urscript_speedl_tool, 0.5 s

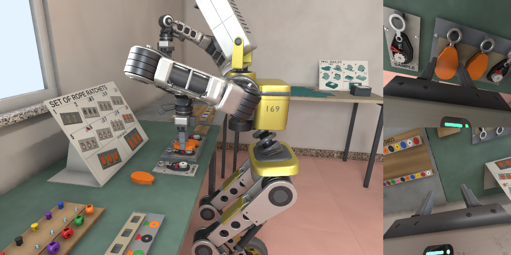R -122 111 1339, 0 100 0, -21 0 -98, 62. L -28 374 938, 0 100 0, 18 0 98, 49. Base. Camera 425, 0 31 95, 100 0 0

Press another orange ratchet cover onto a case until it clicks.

speedl(in_tool([0.000, 0.000, 0.000, 0.00, 0.00, 0.00]), a=5) # right
rq_move(111) # right
speedl(in_tool([0.000, 0.003, 0.008, 0.00, 0.00, 0.00]), a=5) # left
rq_move(164) # left
set_base([0.000, 0.000, 0.000])
